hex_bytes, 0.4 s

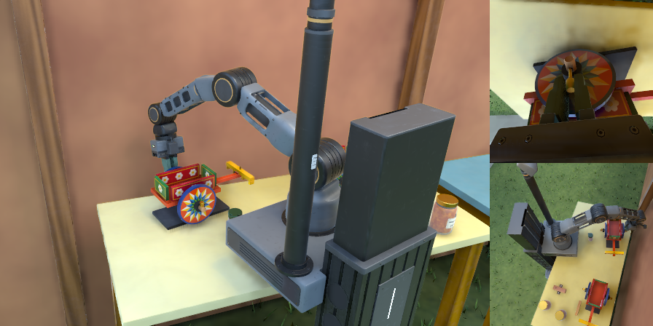R -219 710 1392, 14 97 -21, 81 1 58, 12. Base. Camera 1585, 2 44 90, 100 -4 0

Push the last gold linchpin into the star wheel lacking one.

7FC81280D800800800FFF800800800
